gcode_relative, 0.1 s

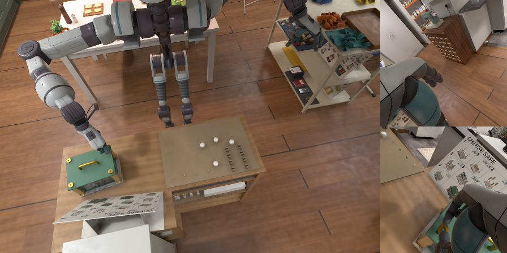R 613 -379 176, -9 -4 -100, 88 46 -10, 7, tips 24 37 133, 27 74 136, 9 56 79. L 267 739 409, 0 1 -100, -38 -92 -1, 119, tips 22 14 152, 30 -130 154, 6 -130 154. Base. Camera 1173 58 1210, -52 3 -86, 12 99 -4

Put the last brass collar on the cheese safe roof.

T1 G91 G1 X0.5 Y-0.2 Z-0.8 A0.5 B0.8 C0.0 S0.0
